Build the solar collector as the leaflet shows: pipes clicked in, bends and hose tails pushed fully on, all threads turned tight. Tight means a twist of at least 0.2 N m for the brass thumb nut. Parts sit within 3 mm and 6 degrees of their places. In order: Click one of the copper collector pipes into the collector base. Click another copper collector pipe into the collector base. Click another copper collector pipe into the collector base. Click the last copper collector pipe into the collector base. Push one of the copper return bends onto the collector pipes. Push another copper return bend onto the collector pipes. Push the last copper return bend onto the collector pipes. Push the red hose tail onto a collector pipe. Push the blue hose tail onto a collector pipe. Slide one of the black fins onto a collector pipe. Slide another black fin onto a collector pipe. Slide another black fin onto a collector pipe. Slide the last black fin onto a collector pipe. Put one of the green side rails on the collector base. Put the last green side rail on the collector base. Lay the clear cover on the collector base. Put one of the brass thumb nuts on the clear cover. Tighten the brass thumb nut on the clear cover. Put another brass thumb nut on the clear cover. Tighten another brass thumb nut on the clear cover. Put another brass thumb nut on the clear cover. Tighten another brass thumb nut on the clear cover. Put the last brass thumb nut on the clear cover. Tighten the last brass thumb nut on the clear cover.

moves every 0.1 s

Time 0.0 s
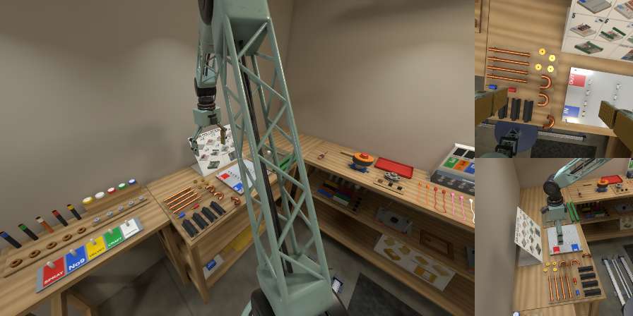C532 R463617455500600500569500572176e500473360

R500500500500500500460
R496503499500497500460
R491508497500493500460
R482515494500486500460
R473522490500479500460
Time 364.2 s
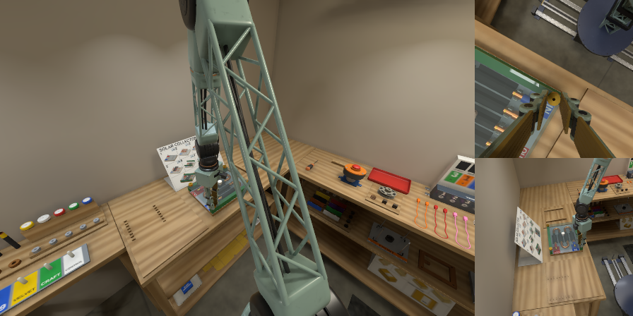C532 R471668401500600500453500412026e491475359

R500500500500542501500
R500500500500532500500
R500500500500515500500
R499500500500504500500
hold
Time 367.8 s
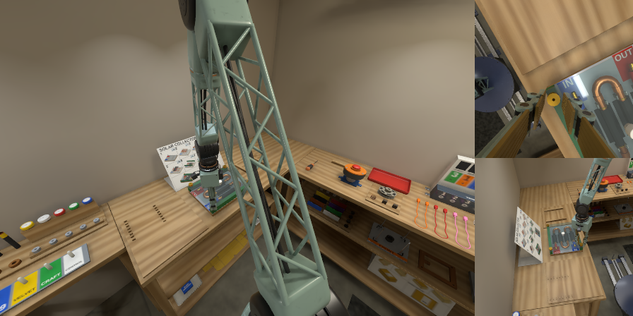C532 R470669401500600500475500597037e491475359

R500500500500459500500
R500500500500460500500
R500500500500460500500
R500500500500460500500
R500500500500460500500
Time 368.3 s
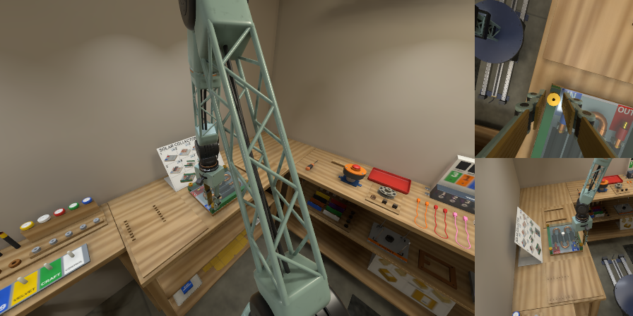C532 R470669401500600500415500553037e491475359

R500500500500465500463
R500500500500476500500
R500500500500487500500
hold
hold
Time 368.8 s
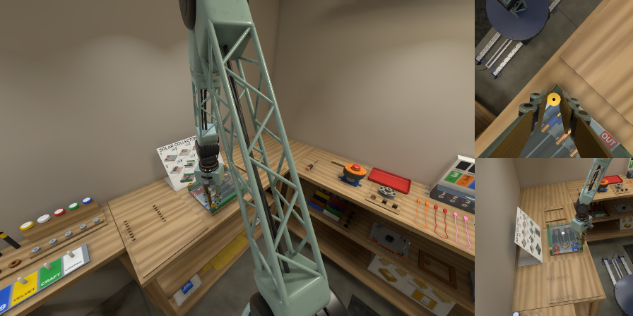C532 R470669401500600500401500517026e491475359

hold
hold
R499500500500517500500
R499500500500534500500
R499500500500541500500
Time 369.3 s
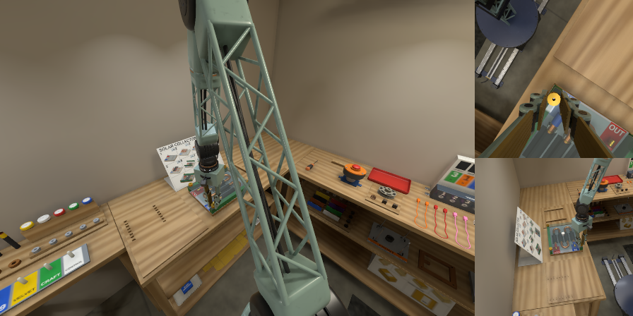C532 R470669401500600500408500540026e491475359

R499500500500542501500
R499500500500542501500
R499500500500542500500
R499500500500542500500
R499500500500542501500
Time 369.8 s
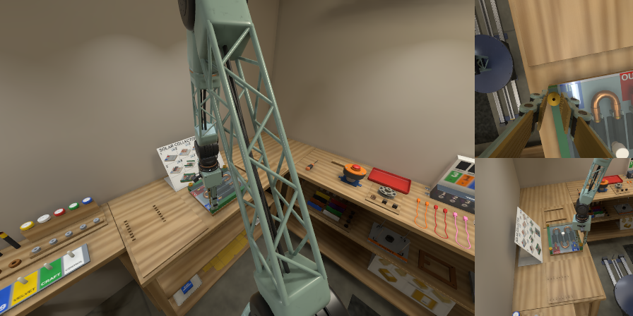C532 R471669401501600500462500593026e491475359

R499500500500542501500
R499500500500541500500
R499500501500541499500
R499500500500541501500
R499500500501542502500
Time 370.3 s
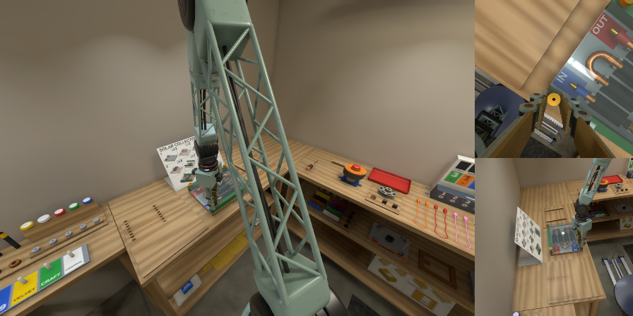C532 R470669401501600500537500593026e491476359

R499499501501542500500
R499499501500542499500
R499499501500542500500
R499499501501541501500
R499499501501541501500
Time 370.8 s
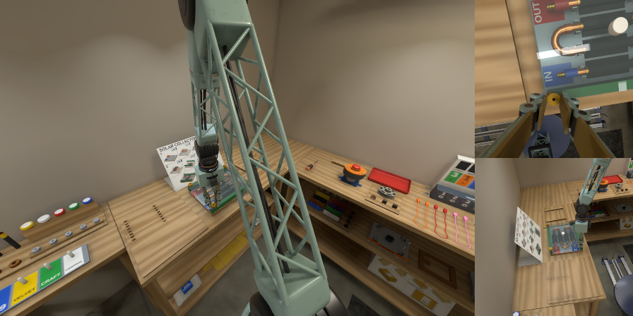C532 R470669401501600500592499540026e490476359

R499499501500541501500
R499499501500541500500
R500499501500542501500
R500499501500542501500
R500499501500541500500
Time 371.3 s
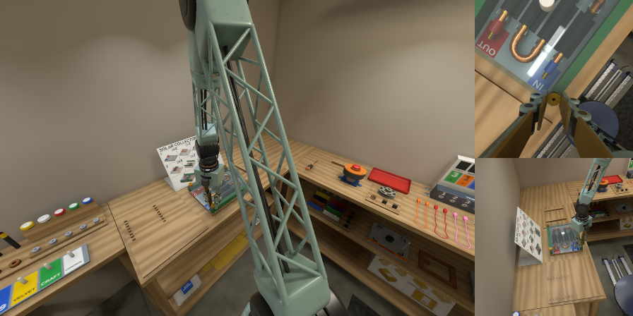C532 R470669401500600499594500465026e491476360

R500499501501541500500
R500499501501542500500
R500499501500543500500
R500499500500543500500
R499499500500543500500
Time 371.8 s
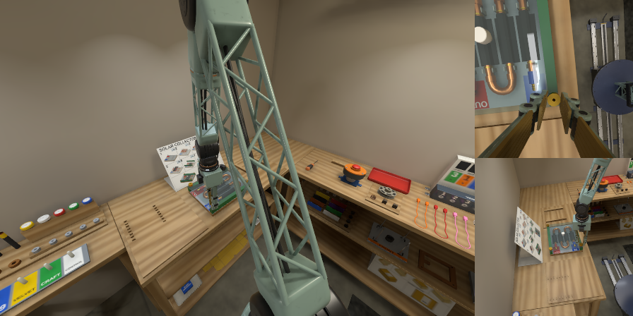C532 R471669401500600500544499410027e491476359

R499500500500543500500
R500500501500542500500
R500500500501542501500
R500500500501533501500
R500499500500521500500
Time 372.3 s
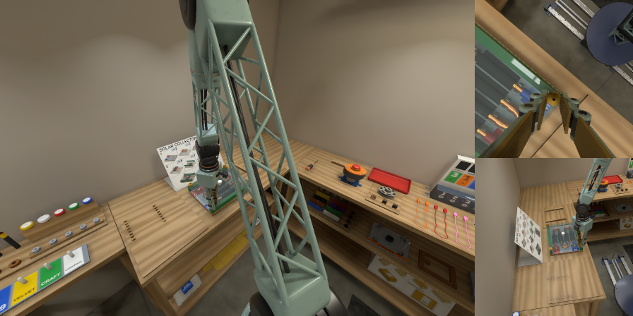C532 R470669401499600501474501403026e491475359

R500499500499510500500
R500499500500505500500
hold
hold
hold
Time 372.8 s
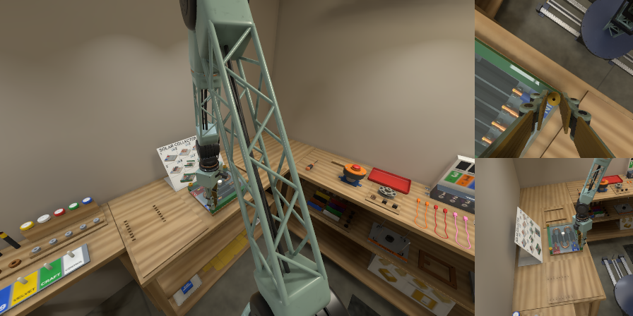C532 R470669401499600500467500406026e491475359

hold
hold
hold
hold
R500498500500501500514
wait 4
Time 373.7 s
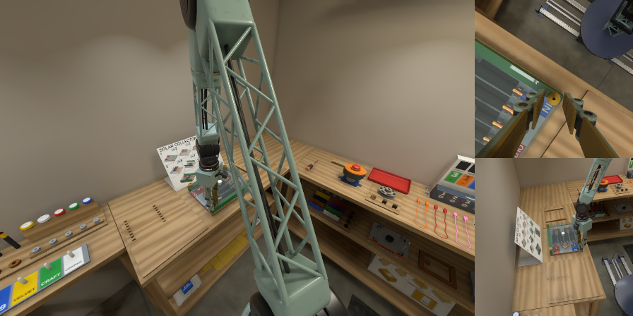C532 R470668401499600500466500406040e491475359

hold
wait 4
R500501500
hold
hold
hold
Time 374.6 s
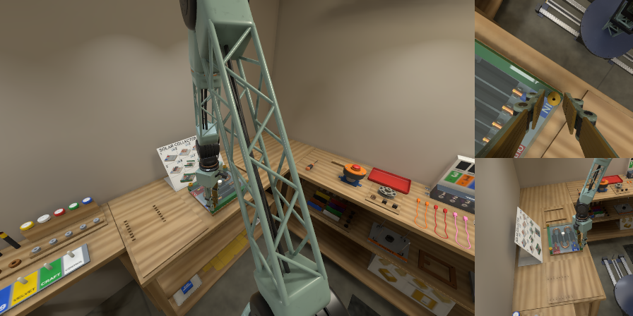C532 R470669401499600500466500406040e491475359

R500492500
R501482499
R503469497
R504461496500500500530
R510456490
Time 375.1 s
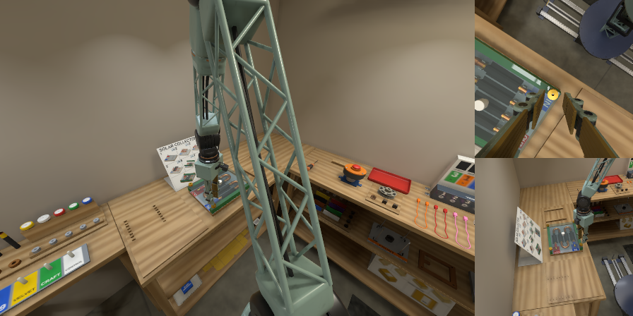C532 R472654400499600501466500406044e496468350

R515458485
R516466484
R514474486
R510483490
R507489493
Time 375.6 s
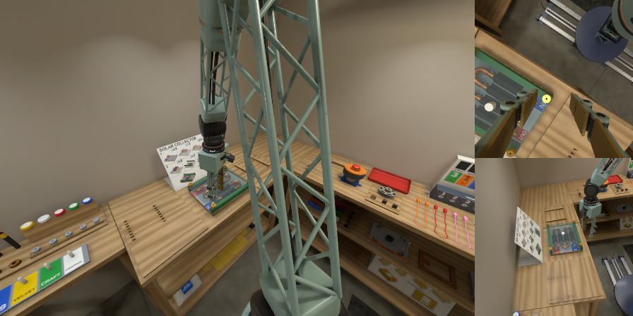C532 R479639393499600501466500406070e507457332

R503495497
hold
R500501500499500499500
hold
hold
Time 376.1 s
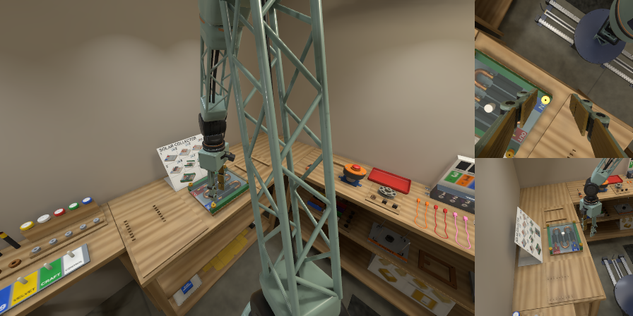C532 R479639392500600500466500406070e507457331

hold
hold
hold
hold
hold
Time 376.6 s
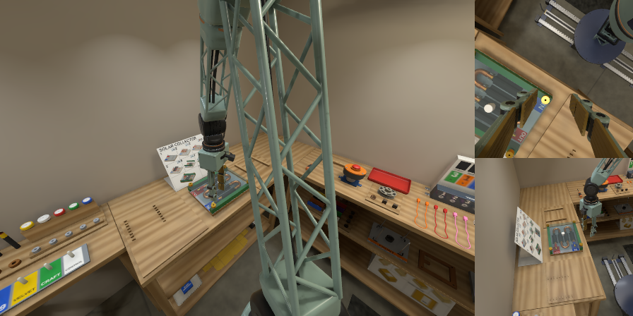C532 R479639392500600500466500406070e507457331

hold
hold
hold
hold
hold
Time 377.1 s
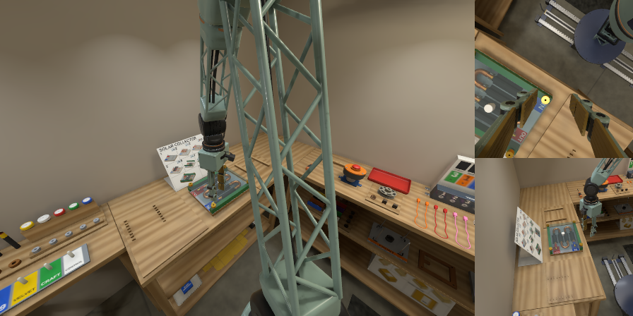C532 R479639392500600500466500406070e507457331

done
